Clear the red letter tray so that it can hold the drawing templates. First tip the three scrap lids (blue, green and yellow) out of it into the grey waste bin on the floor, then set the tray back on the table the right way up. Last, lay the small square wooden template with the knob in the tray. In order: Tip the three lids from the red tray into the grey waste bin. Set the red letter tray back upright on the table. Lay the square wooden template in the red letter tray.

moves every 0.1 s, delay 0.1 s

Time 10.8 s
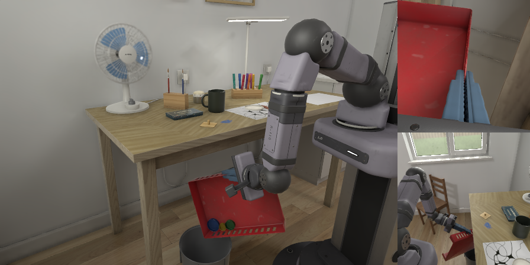C519 R517606449469538587473409531002e552506394

R476505503515497493500
R481502486516498494500
R484501473517499494500
R485502468517499493500
R486505468516499493500
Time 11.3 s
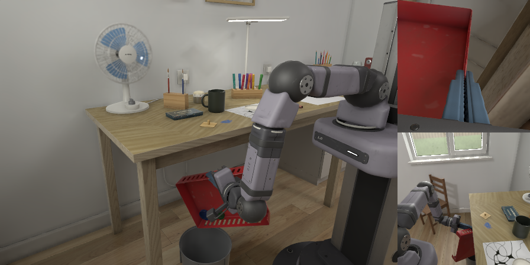C519 R506608444470515594460408502002e550528389

R487507469516499493500
R488508471515499494500
R489509474514498495500
R492507482510498496500
R496502492505499498500
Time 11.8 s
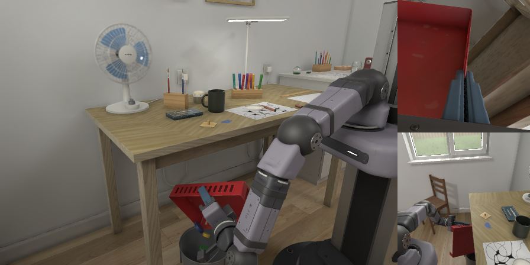C519 R500613429470493595450416478002e558557386

R498499498
hold
hold
R502496497499501500500
R506492494497502501500
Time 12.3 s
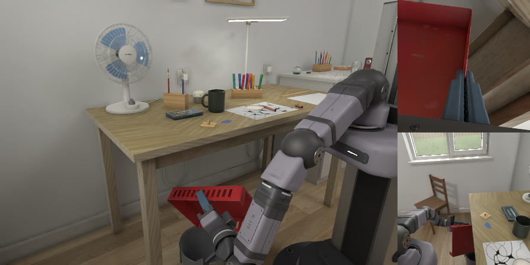C519 R499613428470491595450417476002e558557386

R511486488494503503500
R516481484491504504500
R519474480488506506500
R522471478486507507500
R523468477486507508500
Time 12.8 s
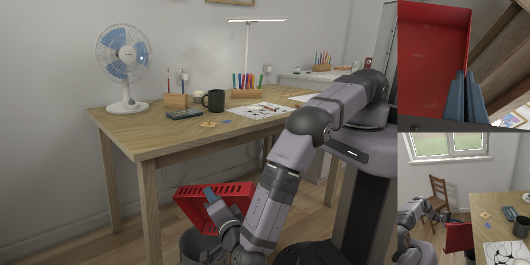C519 R507603419477507597456410496002e558533378

R522467477486507508500
R521466478486507508500
R520464480486507509500
R518464481487507509500
R517462482487507509500
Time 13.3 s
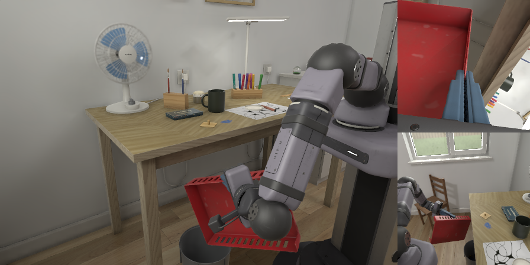C519 R518585407485531594473408527002e566504377

R515462484487506510500
R513461487487506511500
R511460490487506511500
R508460492487506511500
R505460496487506511500
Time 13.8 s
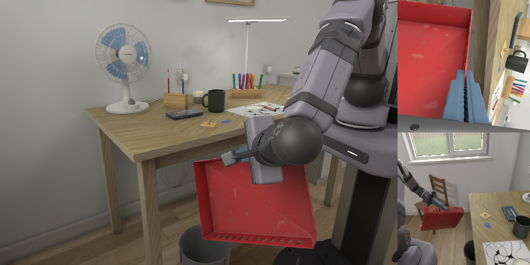C519 R526564400486552584495415552002e578480387

R502460499487505511500
R498461503487505512500
R495462507488506512500
R490464512488506512500
R486466516488505513500
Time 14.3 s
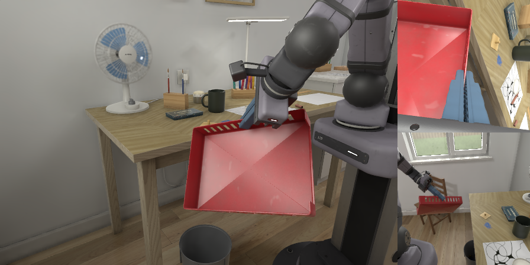C519 R525543401481568571519432571002e589464403

R482468521489505514500
R479471525489506514500
R475475529489506513500
R471478533489506513500
R469484536490507514500
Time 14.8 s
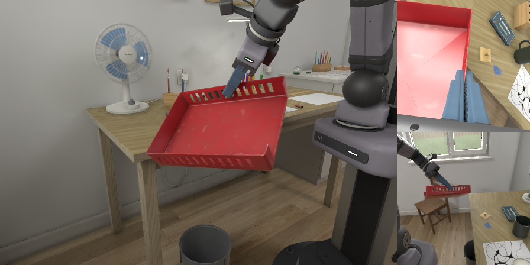C519 R513527415470576558542456580002e597458417

R468491538491508514500
R467499539493509513500
R467506540494510512500
R469515539494510511500
R470520538495509510500
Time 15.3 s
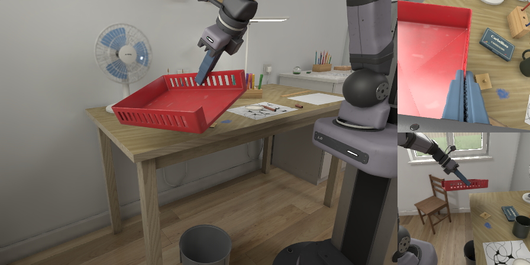C519 R496526437462576553563480575002e594459422

R471525536496509509500
R472529535496509509500
R474532534496509509500
R477533531497508508500
R480533526498507507500
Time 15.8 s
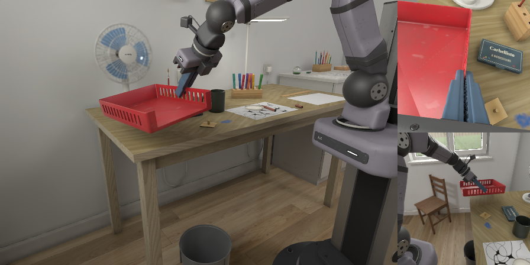C519 R481541458459573555578496563002e580464425

R483532522498506506500
R488528515498504505500
R492523509499502504500
R495517504
R497513502499501501500
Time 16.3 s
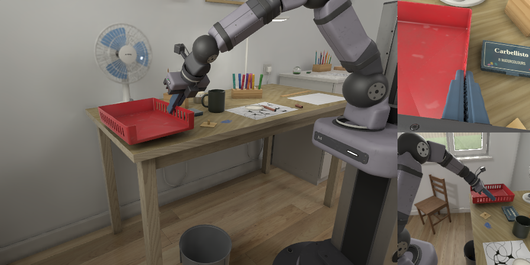C519 R474556467459571557583503556002e570470427

R499509501
R499507501
R500504500500500501500
hold
hold
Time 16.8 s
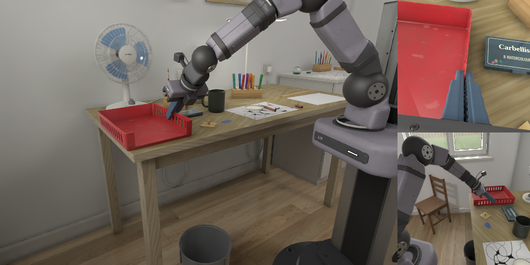C519 R473560468458571557583505556002e569471427

hold
hold
R500501500501500500538
hold
hold
hold
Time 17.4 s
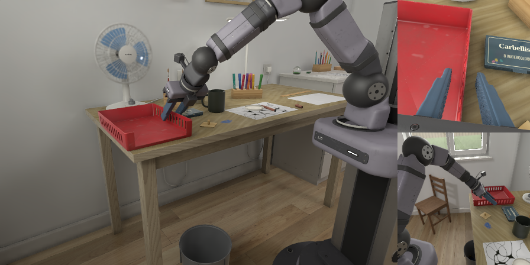C519 R473561468458570557583505556040e568471427

R501499500
R502493500
R504485500
R512477499499499499500
R523475497499497499500
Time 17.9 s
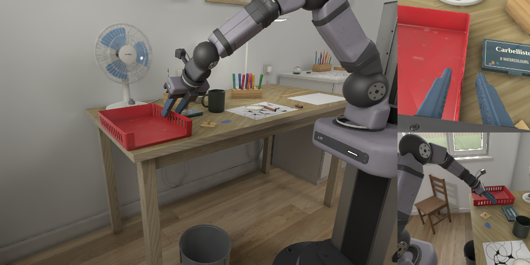C519 R476555468458571557583504556040e573468427

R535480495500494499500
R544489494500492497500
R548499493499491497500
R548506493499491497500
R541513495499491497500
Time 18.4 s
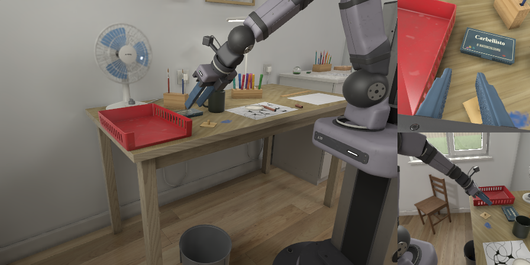C519 R499550464452573549573502568040e597458428

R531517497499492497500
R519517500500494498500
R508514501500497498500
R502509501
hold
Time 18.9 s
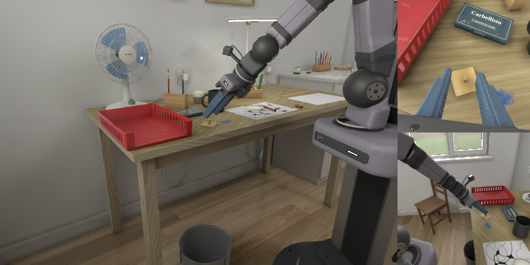C519 R508558464450575545567500575040e603457428

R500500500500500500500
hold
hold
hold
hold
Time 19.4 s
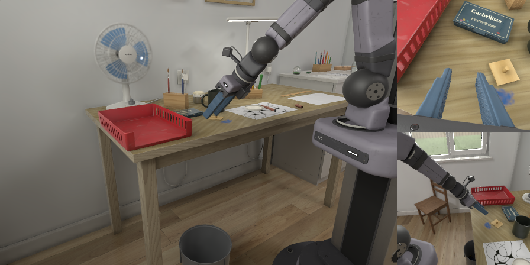C519 R508558464450575544567500575040e603457428

R502497506500501500500
R506495513500503500500
R510495521500506500500
R512498527500508500500
R509502526500507500500
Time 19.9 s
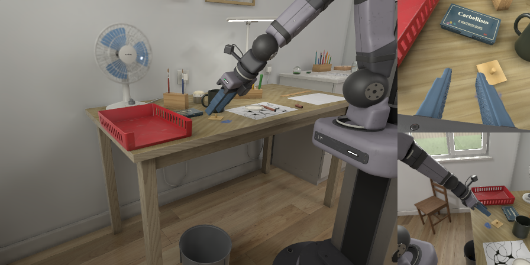C519 R512556472454575548572500569040e605456429

R506505519500505500500
R503504510500503500500
hold
hold
hold
hold
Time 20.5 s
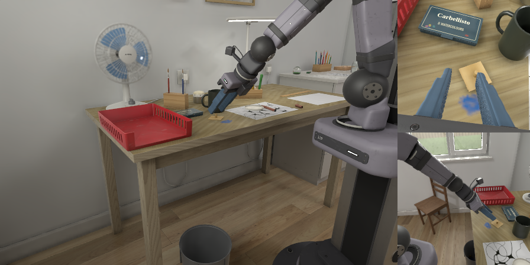C519 R514557478456575550576500565040e603457430

R501501505
R503502511500500500494
R503507517
R501511519500500500494
R498513516
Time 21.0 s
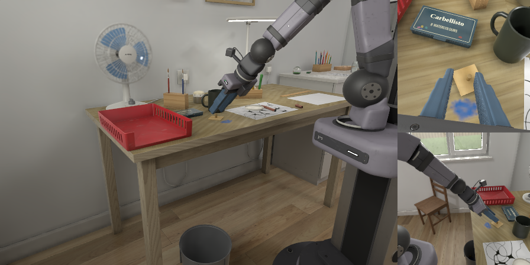C519 R515560484456575550576500565028e601457432

R496512509
R498508504
hold
hold
R500499500501500500472
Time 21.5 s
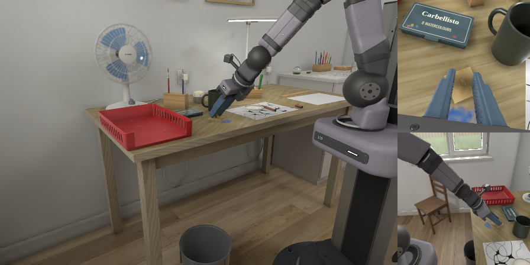C519 R514564487456575550576500565028e597458433

hold
R500500499500500500500
hold
hold
hold
R499492500
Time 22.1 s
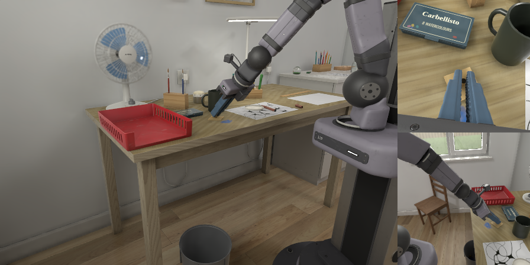C519 R514564487456574551576500565008e597458433

R497482499
R493469497500499500500
R487460494500497500500
R478459488500494500500
R469464483500493500500
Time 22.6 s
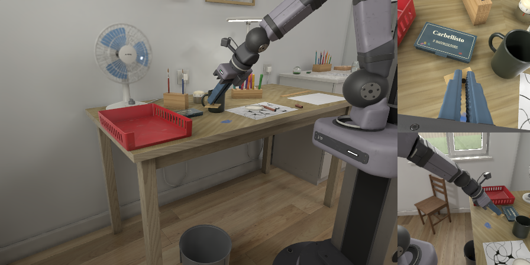C519 R508546484454574549573500569008e604456431

R460474478500493500500
R455484475500492500500
R452493474500492500500
R451500474500492500500
R451507474500492501500
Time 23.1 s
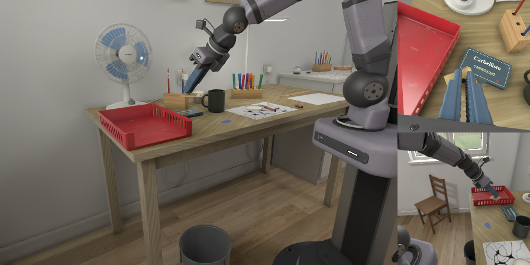C519 R483539471449575542562499578008e591459431

R452513475500492501500
R455521476500492501500
R460528478500493501500
R467532482500494501500
R474533486499495501500
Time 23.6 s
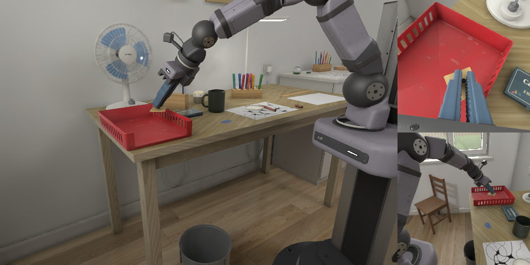C519 R460551458443575535552499586008e571469429

R483529491499497501500
R490523495500498500500
R494515497
R497510498
R498505499
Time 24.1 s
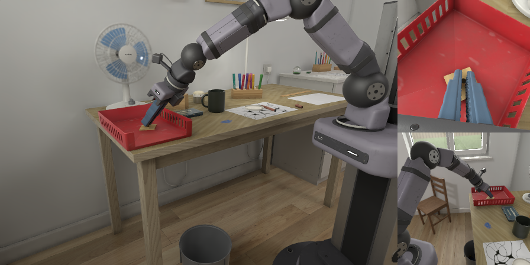C519 R454562455442575533549500587008e564475429

hold
hold
hold
R501501500500500500528
hold
hold
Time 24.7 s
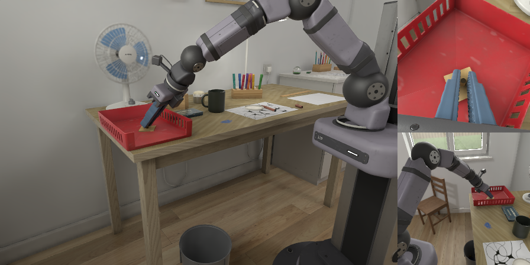C519 R454563455442575533549500587036e564475429

hold
R501496500
R502489499
R506479497
R511469495
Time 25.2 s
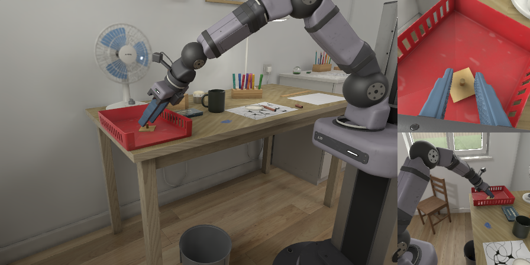C519 R455558454442574533549500587036e566473429

R516461493
R519457491
R521460490
R520467491
R514478494
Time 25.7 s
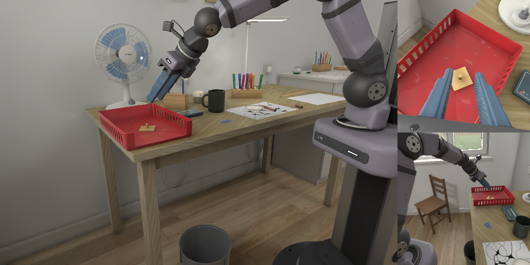C519 R466537450442574533549500587036e581463427

R506490498
hold
hold
hold
hold
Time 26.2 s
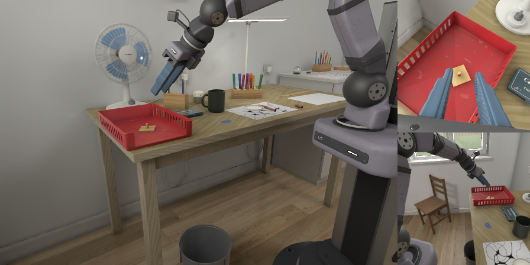C519 R467534449442575533549500587036e583463427

hold
hold
hold
hold
hold
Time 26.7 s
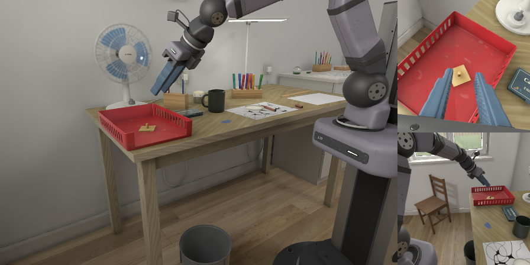C519 R467534449442575533549500587036e583463427

done
